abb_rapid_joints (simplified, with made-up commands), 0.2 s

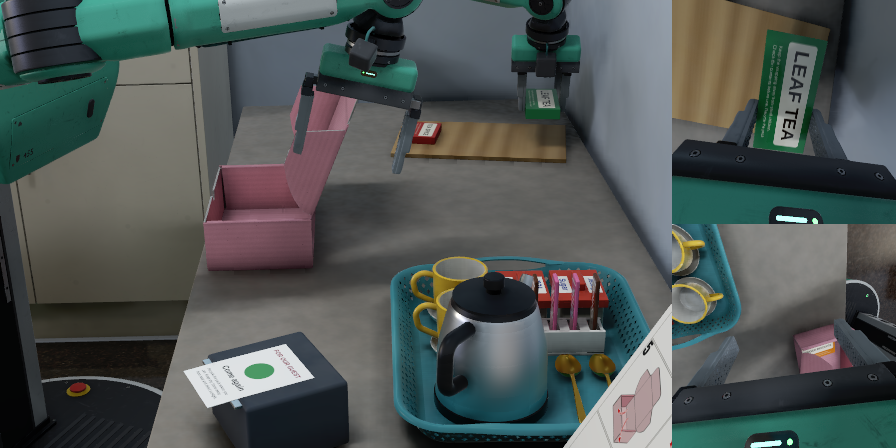R joints 108 17 -102 57 -69 107 -75, 701 -155 1013, -22 -10 -97, -89 -40 24, 110. L joints 101 32 -119 39 100 -88 112, 772 494 887, -8 25 -97, 96 29 0, 57. Torso joints 512. Base. Camera 1208 -1266 1460, -39 83 -41, 91 42 -3
T_ROB_R: MoveAbsJ [108.0,17.3,-102.1,57.4,-68.9,106.9,-74.7], v10, fine, tool0;
T_ROB_R: g_MoveTo 110.0;
T_ROB_L: MoveAbsJ [101.0,31.9,-118.8,39.3,99.8,-88.4,111.6], v10, fine, tool0;
T_ROB_L: g_MoveTo 57.0;
Set_torso [512.2];
Set_base [0.0,0.0,0.0];

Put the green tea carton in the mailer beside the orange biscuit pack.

T_ROB_L: MoveAbsJ [101.2,32.3,-118.8,40.3,99.6,-88.5,112.1], v20, fine, tool0;
T_ROB_L: g_MoveTo 53.3;
